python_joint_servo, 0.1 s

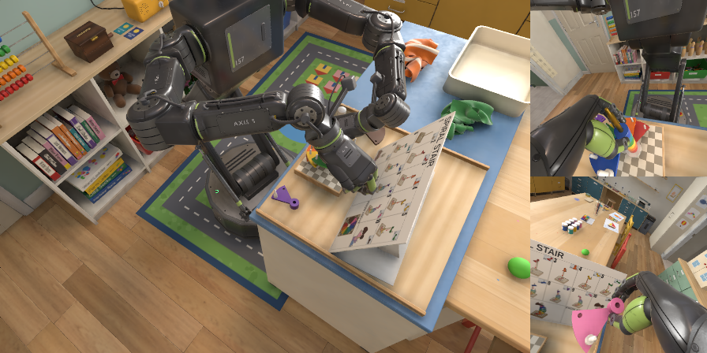R joints 108 38 -93 83 84 -66 47, 609 -147 1099, -1 18 -98, 100 8 0, 23, tips 15 27 125, 24 65 125, 6 65 125, -10 43 56, -22 42 51. L joints 85 13 -87 65 126 -98 -72, 421 26 941, -25 21 -94, 68 74 -2, 22, tips 16 -26 124, 25 -62 126, 7 -63 125, -10 -43 56, -22 -42 51. Torso joints 394. Base. Camera 786 -518 1713, -43 33 -84, 67 74 -6
right.servo_j([1.882, 0.657, -1.619, 1.447, 1.469, -1.153, 0.826])
right.gripper.move(0.023)
right.move_thumb(0.015, 0.027, 0.125)
right.move_index(0.024, 0.065, 0.125)
right.move_middle(0.006, 0.065, 0.125)
right.move_ring(-0.010, 0.043, 0.056)
right.move_little(-0.022, 0.042, 0.051)
left.servo_j([1.478, 0.230, -1.527, 1.140, 2.191, -1.714, -1.251])
left.gripper.move(0.022)
left.move_thumb(0.016, -0.026, 0.124)
left.move_index(0.025, -0.062, 0.126)
left.move_middle(0.007, -0.063, 0.125)
left.move_ring(-0.010, -0.043, 0.056)
left.move_little(-0.022, -0.042, 0.051)
torso.move(0.394)
base.move(0.000, 0.000, 0.000)

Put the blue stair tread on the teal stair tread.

right.servo_j([1.883, 0.656, -1.618, 1.446, 1.470, -1.154, 0.826])
right.gripper.move(0.008)
right.move_thumb(0.016, 0.039, 0.122)
right.move_index(0.023, 0.059, 0.124)
right.move_middle(0.006, 0.060, 0.123)
right.move_ring(-0.011, 0.043, 0.056)
right.move_little(-0.021, 0.041, 0.051)
left.servo_j([1.475, 0.231, -1.528, 1.142, 2.189, -1.712, -1.252])
left.gripper.move(0.008)
left.move_thumb(0.016, -0.036, 0.122)
left.move_index(0.023, -0.057, 0.124)
left.move_middle(0.006, -0.059, 0.124)
left.move_little(-0.021, -0.042, 0.051)
